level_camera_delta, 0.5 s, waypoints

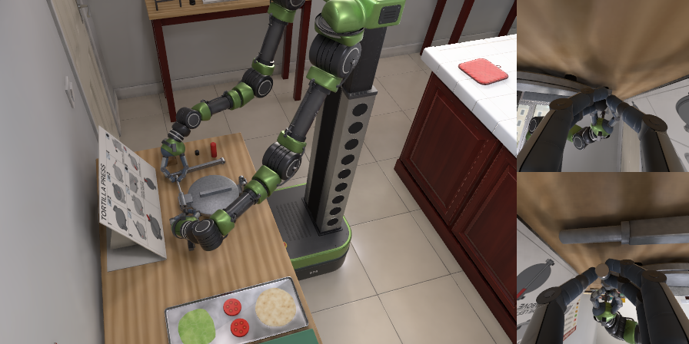R -291 1217 1070, 11 72 -68, 95 12 29, 7, tips 0 -14 144, 12 12 145, -12 8 145. L -235 1214 894, -14 57 81, -98 4 -19, 4, tips 0 13 145, 12 -2 144, -12 -15 146. Base. Camera 2133, 1 74 67, 100 -2 0

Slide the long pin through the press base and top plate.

R503501493500500500493t500513495i500487495m500492497 L500501498500500500496t500495498i500500500m500509496 B500500501
